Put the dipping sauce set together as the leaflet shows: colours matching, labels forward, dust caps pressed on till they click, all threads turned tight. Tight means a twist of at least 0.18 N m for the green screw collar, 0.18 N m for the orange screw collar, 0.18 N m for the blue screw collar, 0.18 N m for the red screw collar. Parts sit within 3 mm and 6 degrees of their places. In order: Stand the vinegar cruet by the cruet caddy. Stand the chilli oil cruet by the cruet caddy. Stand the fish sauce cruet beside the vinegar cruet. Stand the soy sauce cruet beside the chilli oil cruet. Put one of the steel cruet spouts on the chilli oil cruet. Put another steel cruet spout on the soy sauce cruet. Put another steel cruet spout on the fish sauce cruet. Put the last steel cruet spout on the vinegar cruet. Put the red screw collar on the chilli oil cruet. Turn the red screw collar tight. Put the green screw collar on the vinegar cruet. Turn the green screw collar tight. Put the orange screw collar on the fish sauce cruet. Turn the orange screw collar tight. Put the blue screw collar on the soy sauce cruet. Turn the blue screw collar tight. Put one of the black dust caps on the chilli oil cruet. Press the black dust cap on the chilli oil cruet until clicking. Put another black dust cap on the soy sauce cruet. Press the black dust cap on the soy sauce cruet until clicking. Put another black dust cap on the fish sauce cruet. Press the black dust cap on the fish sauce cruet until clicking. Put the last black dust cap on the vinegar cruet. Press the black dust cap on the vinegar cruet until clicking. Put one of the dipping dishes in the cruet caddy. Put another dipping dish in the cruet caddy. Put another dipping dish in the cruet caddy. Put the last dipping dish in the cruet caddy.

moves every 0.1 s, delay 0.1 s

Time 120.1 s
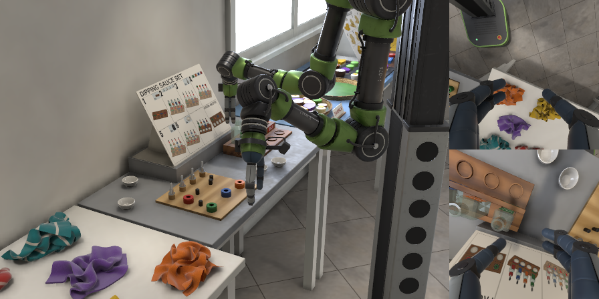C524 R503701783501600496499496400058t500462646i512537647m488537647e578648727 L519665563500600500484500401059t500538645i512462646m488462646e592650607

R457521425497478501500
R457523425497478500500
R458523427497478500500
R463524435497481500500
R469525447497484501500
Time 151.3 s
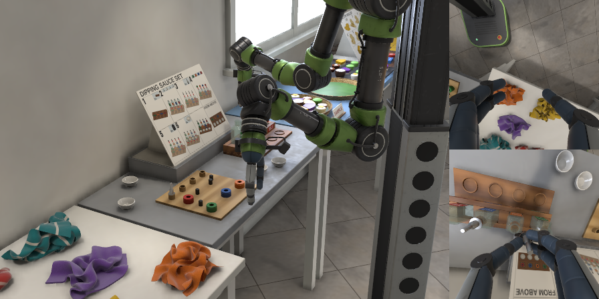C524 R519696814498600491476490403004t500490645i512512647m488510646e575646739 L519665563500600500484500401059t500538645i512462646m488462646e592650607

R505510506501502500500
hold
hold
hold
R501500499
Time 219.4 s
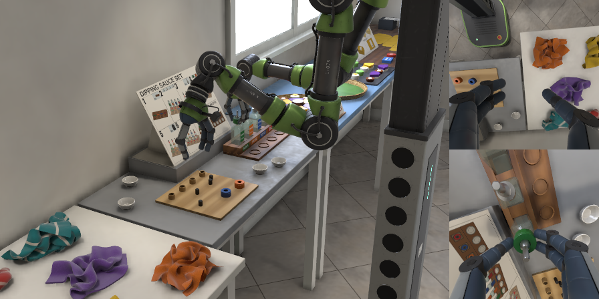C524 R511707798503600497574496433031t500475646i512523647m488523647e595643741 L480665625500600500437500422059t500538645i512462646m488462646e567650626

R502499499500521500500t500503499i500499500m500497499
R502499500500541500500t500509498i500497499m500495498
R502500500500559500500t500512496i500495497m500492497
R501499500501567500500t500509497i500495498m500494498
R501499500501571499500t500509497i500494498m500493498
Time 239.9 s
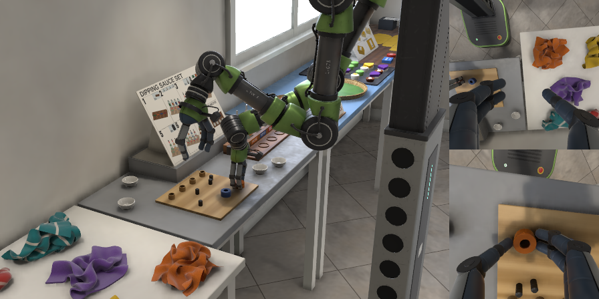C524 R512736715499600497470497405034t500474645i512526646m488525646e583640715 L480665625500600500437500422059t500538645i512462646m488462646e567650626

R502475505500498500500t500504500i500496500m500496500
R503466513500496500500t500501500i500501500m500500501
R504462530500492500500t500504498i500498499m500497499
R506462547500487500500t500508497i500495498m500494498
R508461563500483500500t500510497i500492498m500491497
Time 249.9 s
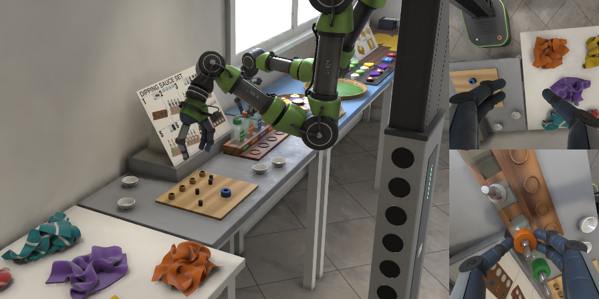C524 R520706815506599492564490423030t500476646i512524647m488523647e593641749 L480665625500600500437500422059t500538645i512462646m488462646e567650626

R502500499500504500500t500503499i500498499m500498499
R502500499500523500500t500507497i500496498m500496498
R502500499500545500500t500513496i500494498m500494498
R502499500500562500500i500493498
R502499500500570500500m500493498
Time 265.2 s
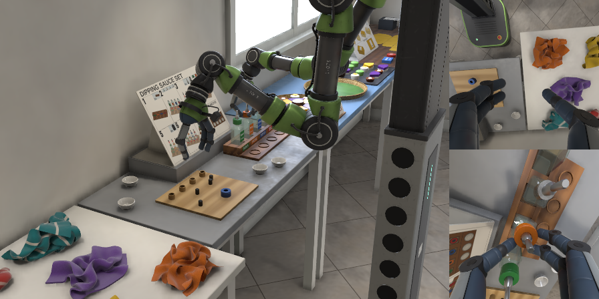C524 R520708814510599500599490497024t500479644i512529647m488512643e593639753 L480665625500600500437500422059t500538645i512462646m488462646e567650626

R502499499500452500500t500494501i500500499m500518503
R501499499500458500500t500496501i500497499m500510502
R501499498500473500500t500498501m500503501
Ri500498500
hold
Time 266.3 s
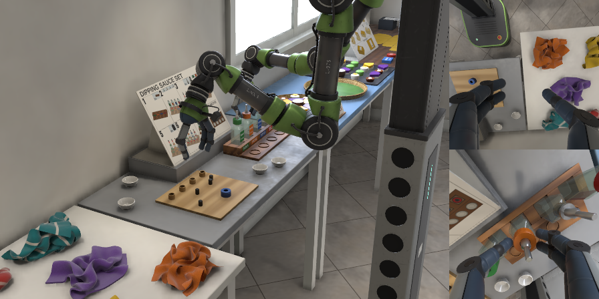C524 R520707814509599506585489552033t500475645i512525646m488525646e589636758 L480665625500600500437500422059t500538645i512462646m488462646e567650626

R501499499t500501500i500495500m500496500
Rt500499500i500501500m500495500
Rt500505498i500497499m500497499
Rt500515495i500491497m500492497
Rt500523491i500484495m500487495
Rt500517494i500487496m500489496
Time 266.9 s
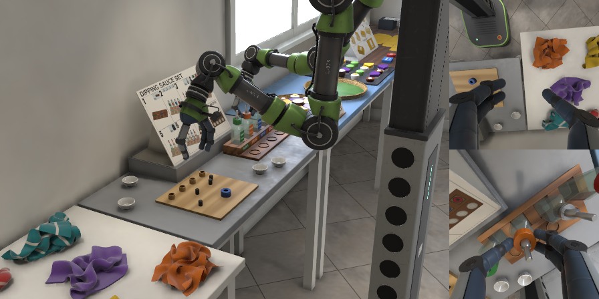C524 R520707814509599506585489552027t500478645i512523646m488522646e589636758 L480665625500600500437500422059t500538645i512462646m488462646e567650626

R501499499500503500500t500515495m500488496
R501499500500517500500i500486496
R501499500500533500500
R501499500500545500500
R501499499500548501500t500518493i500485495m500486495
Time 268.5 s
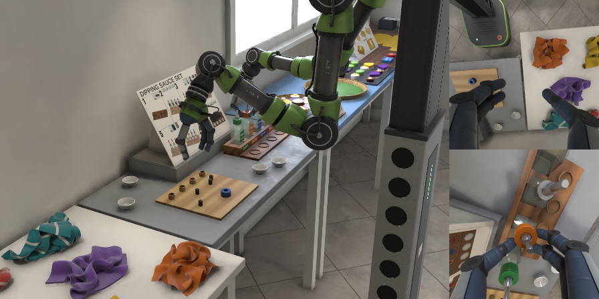C524 R520707814510599500599490496025t500479644i512527647m488515644e593639753 L480665625500600500437500422059t500538645i512462646m488462646e567650626

R502500499500468500500t500495500i500504499m500508501
R501499498500455500500t500494501i500502500m500511502
R501498498500453500500i500499500m500512502
R500498499500465500500t500497501i500498500m500506502
R501499499m500502501
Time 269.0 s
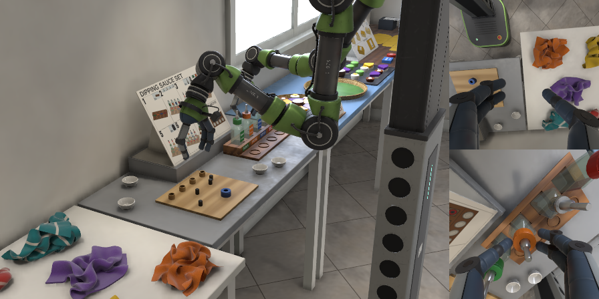C524 R520707814509599506588489547040t500472645i512529647m488528646e590636757 L480665625500600500437500422059t500538645i512462646m488462646e567650626

R501499499499493500500
hold
hold
hold
Rt500504500i500494500m500495500
hold
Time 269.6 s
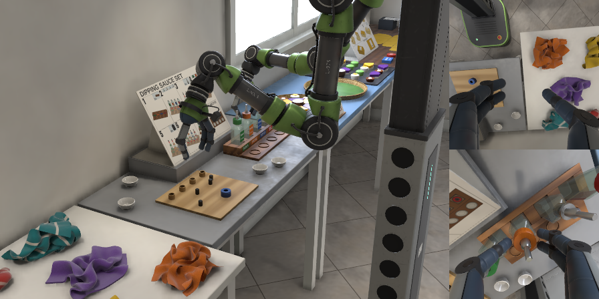C524 R520707814509599505585490552040t500471645i512528647m488528647e589636758 L480665625500600500437500422059t500538645i512462646m488462646e567650626

Rt500504500m500495500
Rt500504500i500494500m500495500
Rt500504500i500499500m500495500
Rt500499500m500495500
Rt500501500i500497499m500499500
Rt500510497i500490497m500493497
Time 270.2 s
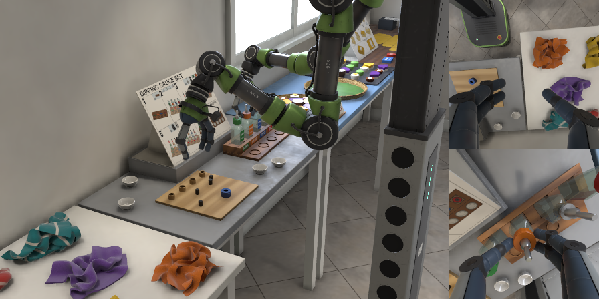C524 R520707814509599505585490552030t500475646i512524647m488521647e589636758 L480665625500600500437500422059t500538645i512462646m488462646e567650626

Rt500519493i500484495m500487495
R500499500500502500500t500525490i500480493m500482493
R500499500500516500500t500523490
R501499500500533500500t500522491
R501499500501545500500
R501499500501548501500
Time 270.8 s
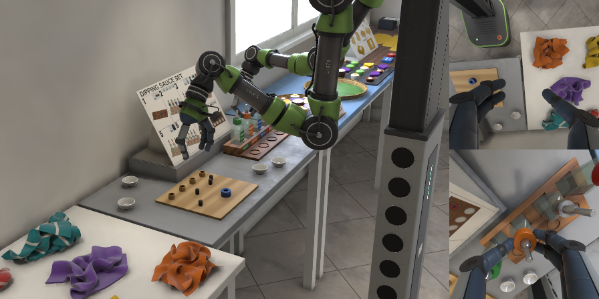C524 R520708814510599504591489539026t500478645i512522647m488520646e590636757 L480665625500600500437500422059t500538645i512462646m488462646e567650626

R500498501501536501500
Ri500479492m500488495
Ri500475491m500495499
hold
hold
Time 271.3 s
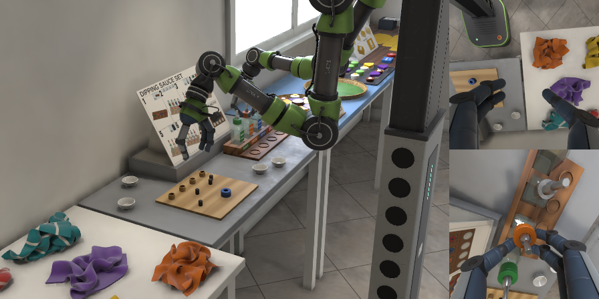C524 R520707814510599499599490496020t500480644i512524647m488511644e593639753 L480665625500600500437500422059t500538645i512462646m488462646e567650626

hold
Rt500510497i500487496m500498499
Rt500499500i500499500m500500499
Rt500498500i500501500m500502500
R502499501501498500500t500497500i500502500m500503500
R502500500500484500500t500497500i500504500m500504501
R502500499500468500500t500494500i500505499m500512501
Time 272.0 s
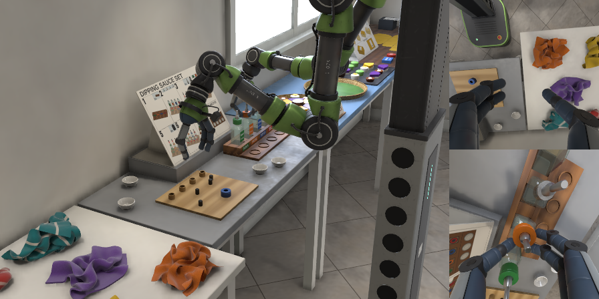C524 R520707814510599500599490496025t500478644i512526648m488513644e593639753 L480665625500600500437500422059t500538645i512462646m488462646e567650626

R501500499500455500500t500492501i500503499m500514502
R500499499500453500500t500495501i500500499m500513502
R500499499500465500500t500498501m500507501
Rm500502501
hold
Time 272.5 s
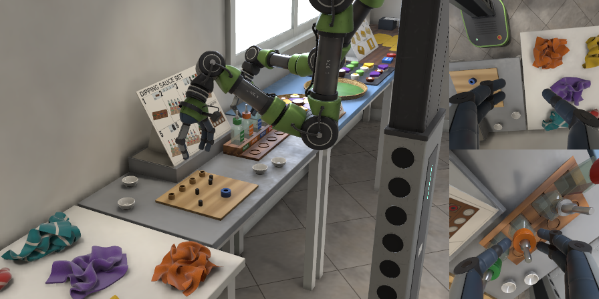C524 R520708814509599506586489549041t500471645i512529647m488528646e589636758 L480665625500600500437500422059t500538645i512462646m488462646e567650626

hold
hold
hold
R501499499500499500500t500504500i500495500m500495500
hold
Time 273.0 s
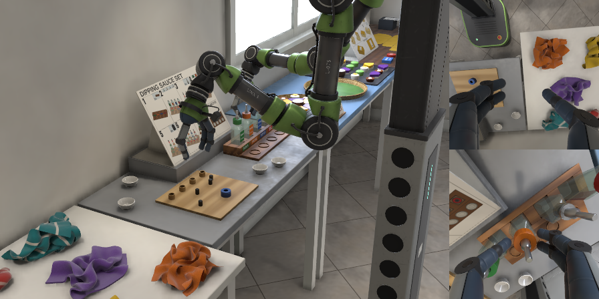C524 R520708814509599506585489551040t500471645i512529647m488528647e589636758 L481665625500600500437500422059t500538645i512462646m488462646e567650626

Rt500504500i500495500m500495500
Rt500504500i500495500m500495500
Rt500504500i500495500m500495500
Rt500501500i500499500m500495500
Rt500504499i500497499m500497499
Rt500513496i500490497m500490497
Rt500521492i500484494m500485494
R501499500500503500500t500516494i500487496m500488496
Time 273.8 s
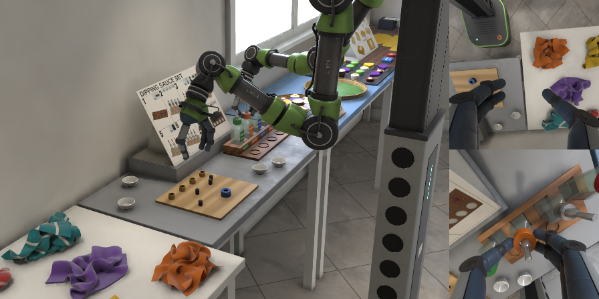C524 R520708814509599506585489552027t500477645i512522647m488520647e589636758 L480665625500600500437500422059t500538645i512462646m488462646e567650626

R501499500500517500500t500516494i500486495m500487495
R501498500500533500500i500486496
R501499500500545501500
R501499499500548501500t500518493i500485495m500484494
R501498500501536501500t500520492i500482494
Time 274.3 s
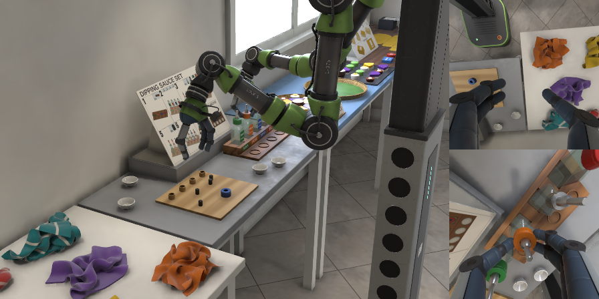C524 R520708814511599501599489513025t500478645i512522647m488518645e592638754 L480665625500600500437500422059t500538645i512462646m488462646e567650626

R500498501t500522491i500480492m500486495
Ri500478492m500490497
Ri500476491m500495499
hold
R501499501500501500500
hold
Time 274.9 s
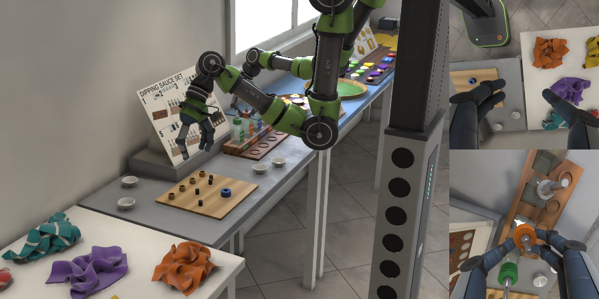C524 R520707814510599500599490496021t500480644i512524647m488512644e593639753 L480665625500600500437500422059t500538645i512462646m488462646e567650626

hold
Rt500510497i500487496m500497499
Rt500499500i500499500m500499500
Rt500498500i500501500m500502500
R501499501501498500500t500498500i500503500m500503500
R501500501500483500500t500497500i500504500m500504500
R501500500500466500500t500495500i500504499m500511501
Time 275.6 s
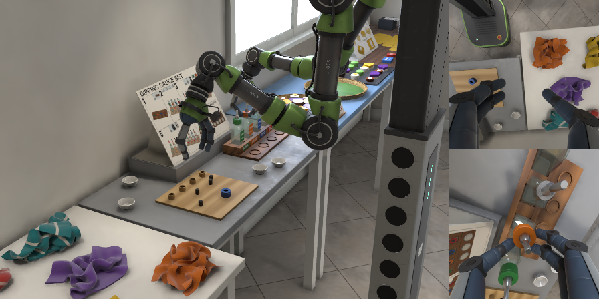C524 R520707814510599500599490496026t500477644i512526647m488514644e593639753 L480665625500600500437500422059t500538645i512462646m488462646e567650626

R501499500500453500500t500493501m500514502
R500499500500450501500t500496501i500500499m500515502
R500499500500463501500i500499500m500508501
Rm500502500
hold
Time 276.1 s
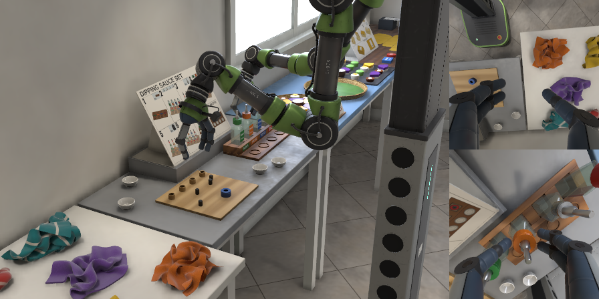C524 R520708815509599506586490549041t500471645i512529646m488529646e589636758 L480665625500600500437500422059t500538645i512462646m488462646e567650626

R501498499499498500500m500498500
hold
hold
hold
Rt500503500i500496500m500496500
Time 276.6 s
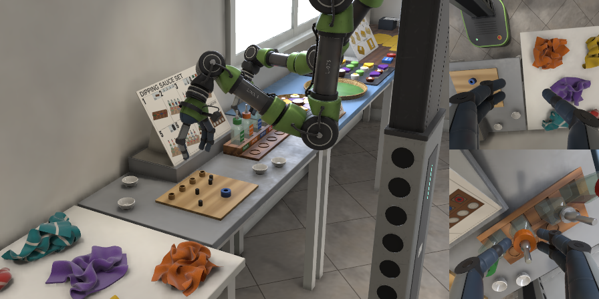C524 R520707815508600505583490555040t500471645i512528647m488528646e589635759 L480665625500600500437500422059t500538645i512462646m488462646e567650626

R501499498t500504500i500495500
Rt500504500i500495500m500496500
Rt500504500i500495500m500496500
Rt500504500i500495500m500496500
Rt500501500i500495500m500496500
Ri500499500m500500501
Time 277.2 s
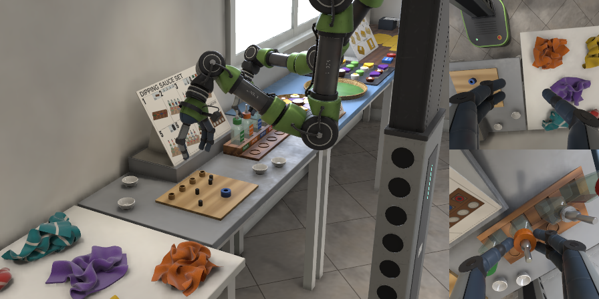C524 R520707814508600505583490555029t500476645i512522647m488522647e589635759 L480665625500600500437500422059t500538645i512462646m488462646e567650626

Rt500509497i500493497m500494498
R501500499t500518494i500486495m500488496
R501500499501502500500t500524490i500481493m500482493
R501499500501516500500t500522491
R501499500500532500500i500481493
R501499500500545500500
R501499500500548500500m500482494
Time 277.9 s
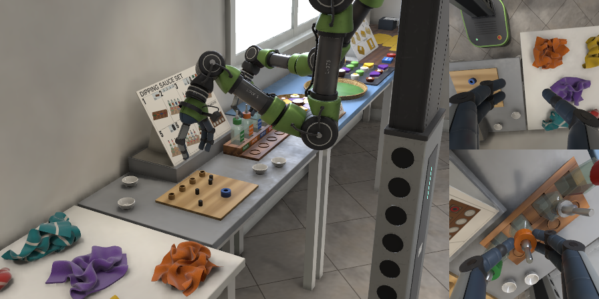C524 R520707815510599503595490531026t500478644i512520646m488522646e591637756 L480665625500600500437500422059t500538645i512462646m488462646e567650626

R501499499500537500500
Ri500486495m500479493
Ri500489496m500478492
R501500497
hold
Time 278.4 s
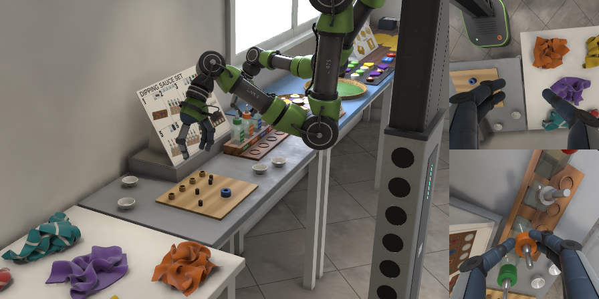C524 R520707816510599500599490500024t500479644i512516645m488524647e592639754 L481665625500600500437500422059t500538645i512462646m488462646e567650626

hold
Rt500511497i500495499m500488497
Rt500499500i500501500m500499500
Rt500498500i500502500m500501500
R501499497t500497500i500503500m500502500
R501494498t500497500i500504500m500503500
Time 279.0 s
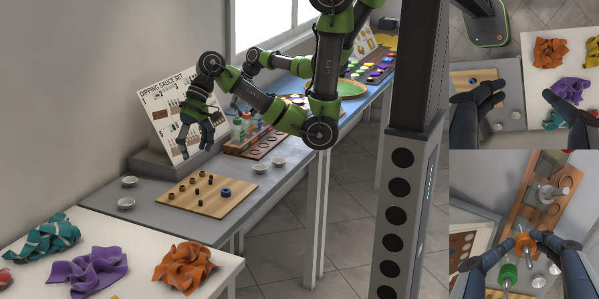C524 R520707815510599500599490499028t500476644i512517645m488526647e592639754 L481665625500600500437500422059t500538645i512462646m488462646e567650626

R501486499t500492501i500513501m500507500
R501473499t500490501i500516501
R501462499i500513501m500505499
R501453499t500497500i500506500m500502499
R501450497500498500500
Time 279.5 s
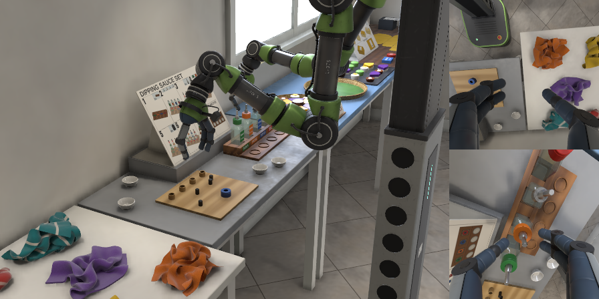C524 R520698815510599500599490499049t500467645i512532646m488532647e593639753 L480665625500600500437500422059t500538645i512462646m488462646e567650626

R500459491500489500500
R498473482500478500500
R495490470499461500500
R493501460499448500500
R491508452499437500500
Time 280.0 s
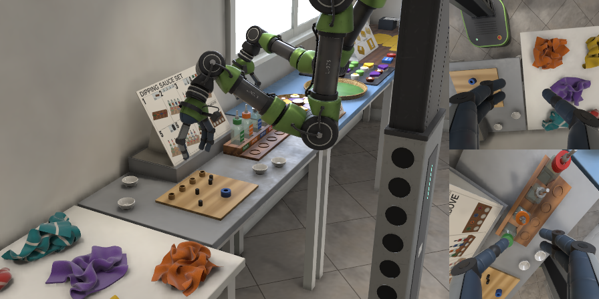C524 R519686808510599503596490527049t500467645i512532646m488533646e593640752 L480665625500600500437500422059t500538645i512462646m488462646e567650626

R490511447499432501500
R489512445499429501500
R487513446500429502500
R480513450503432504500
R472514455506436506500
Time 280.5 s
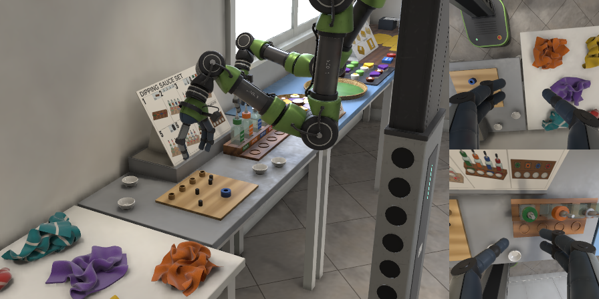C524 R515691787502599510532490594049t500467645i512532646m488533646e590640748 L480665625500600500437500422059t500538645i512462646m488462646e567650626

R464515458509437509500
R460516458512436510500
R463517456513433508500
R468517453514431506500
R477518450513430501500
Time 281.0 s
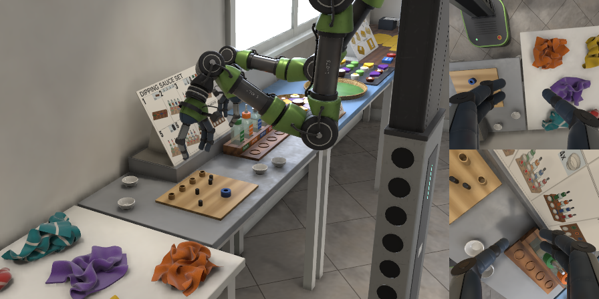C524 R500698770477596516446474580049t500467645i512532646m488533646e583639741 L480665625500600500437500422059t500538645i512462646m488462646e567650626

R486518447512429497500
R497519444510430492500
R507520442508430488500
R516520441506432484500
R522520441505434482500
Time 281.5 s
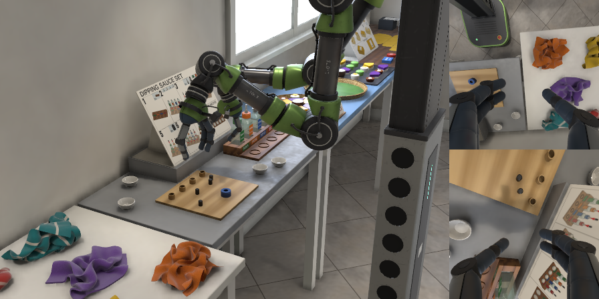C524 R496706747474596503404474493049t500467645i512532646m488533646e579638731 L480665625500600500437500422059t500538645i512462646m488462646e567650626

R522520442504435483500
R518521443504434485500
R509523444504432490500
R500525445503430495500
R494526446502430498500
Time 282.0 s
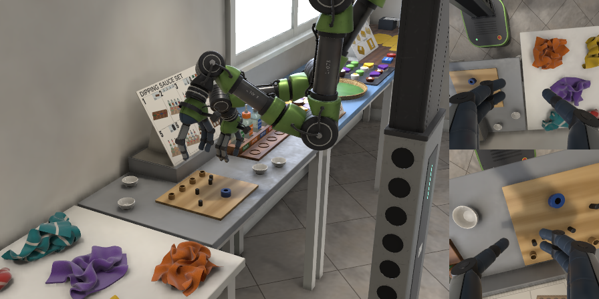C524 R504716721497600496457495410049t500467645i512532646m488533646e581640717 L480665624500600500437500422059t500538645i512462646m488462646e567650626

R492525447501431499500
R492523452501437500500
R493520459500446500500
R495514470500460501500
R497509480500473501500
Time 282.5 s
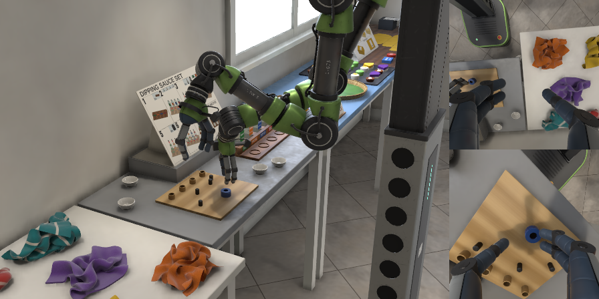C524 R501726702502600498540497408049t500467645i512532646m488533646e585641711 L480665624500600500437500422059t500538645i512462646m488462646e567650626

R499505490499485501500
hold
R501500499499498501500
R501499500
hold
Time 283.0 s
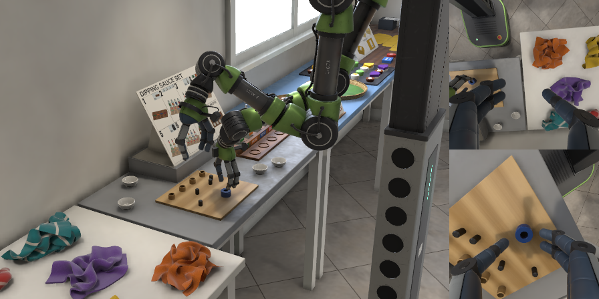C524 R500727699502600497552497415049t500467645i512532646m488533646e586641710 L480665625500600500437500422059t500538645i512462646m488462646e567650626

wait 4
R501499501
hold
hold
R501504501
R500509501
R500516501
R500521500
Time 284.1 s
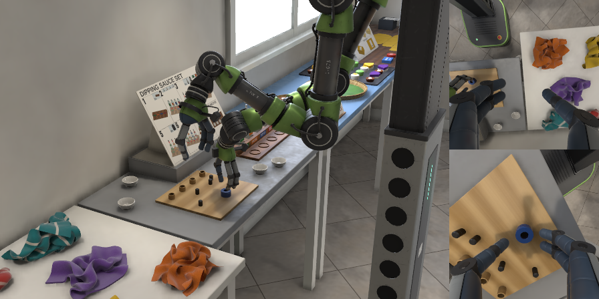C524 R500728699502600497552497414049t500467645i512532646m488533646e586641710 L480665624500600500437500422059t500538645i512462646m488462646e567650626

R502521500
R502517500
hold
R502504500
hold
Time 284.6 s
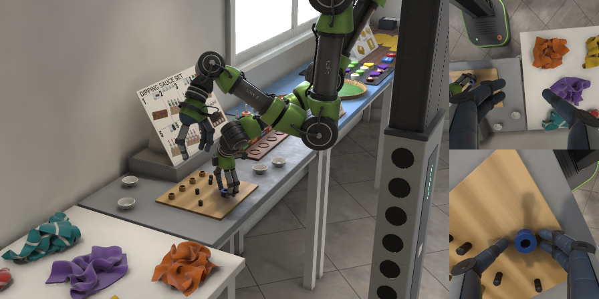C524 R500736699502600497552497414049t500467645i512532646m488533646e581639709 L480665624500600500437500422059t500538645i512462646m488462646e567650626

hold
hold
Rt500504500i500496500m500495500
hold
Rt500504500i500496500
Rt500504500i500496500m500495500
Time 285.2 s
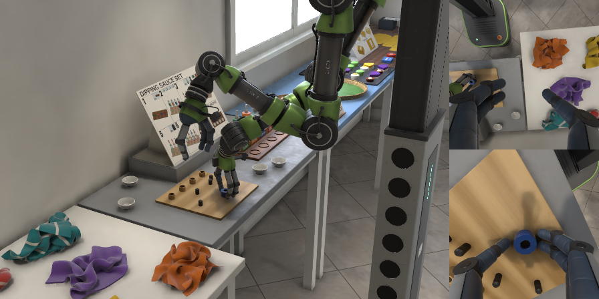C524 R500736699502600497552497414042t500470645i512529646m488529646e581639709 L480665624500600500437500422059t500538645i512462646m488462646e567650626

R501500501t500504500i500496500m500495500
R501499501t500504500i500496500m500495500
R501493500t500504500i500496500m500495500
R501484501t500504500i500496500m500495500
R502470503t500504500i500496500m500495500
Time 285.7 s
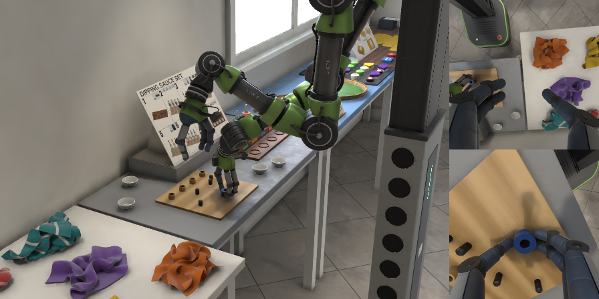C524 R500735699502600497552497414031t500475645i512524646m488523647e581639709 L480665624500600500437500422059t500538645i512462646m488462646e567650626

R504460510t500499500i500496500m500501500
R508457527t500501500i500501500m500499499
R514461546t500505499i500498500m500496499
R518466565t500510497i500495499m500492498
R521467575t500511497i500492498m500491498
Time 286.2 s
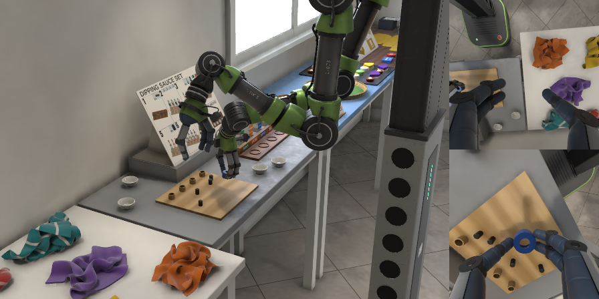C524 R502720709501600497552497414029t500476645i512523646m488522647e591644714 L480665624500600500437500422059t500538645i512462646m488462646e567650626

R522468581
R523468582m500490497
R523469583
R522470583
R522471583
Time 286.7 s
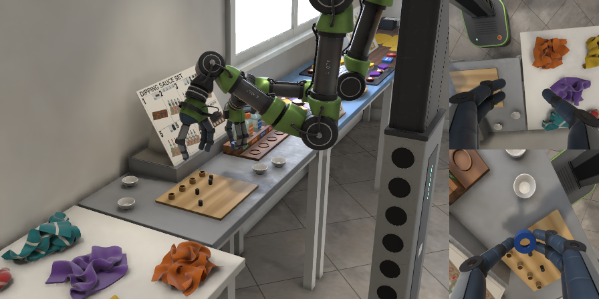C524 R510707742501600496552496414027t500477645i512522646m488522646e604648723 L480665625500600500437500422059t500538645i512462646m488462646e567650626

R523473584
R523475584
R523477585
R523479585
R523481585
